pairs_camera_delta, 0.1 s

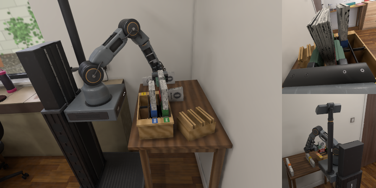R 114 -64 882, -2 49 -87, -99 10 8, 27. Base. Camera 606, -12 -87 -49

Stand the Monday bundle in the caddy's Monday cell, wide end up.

position x=+0 y=+6 z=+4 rotation rx=-0.3 ry=-0.1 rz=+0.3 grip=-6 | base forward=+0 left=+0 turn_left=+0.0
